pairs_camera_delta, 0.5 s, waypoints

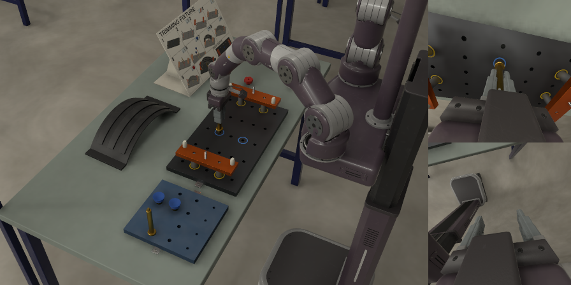R 585 -363 1846, 0 72 70, 46 -62 64, 74. L 21 -93 1865, 1 72 69, 45 -62 64, 16. Base. Camera 1320, 0 -72 -69

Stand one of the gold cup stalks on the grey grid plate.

R: position x=+0 y=+0 z=+0 | L: position x=+0 y=+3 z=+2 rotation rx=+0.1 ry=+0.0 rz=+0.0 grip=-16
